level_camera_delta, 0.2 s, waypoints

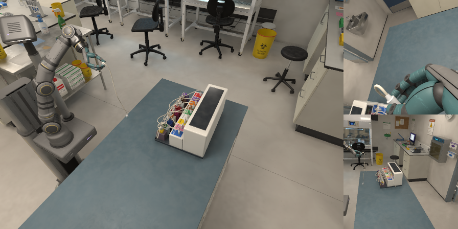R -350 570 896, 95 29 -8, -25 62 -74, 8, tips 14 28 105, 20 50 105, 5 49 105. Base. Camera 1977, -1 72 69, 100 1 0

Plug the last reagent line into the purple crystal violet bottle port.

R500500500500500500492t500516494i499492497m500493497 B500500500
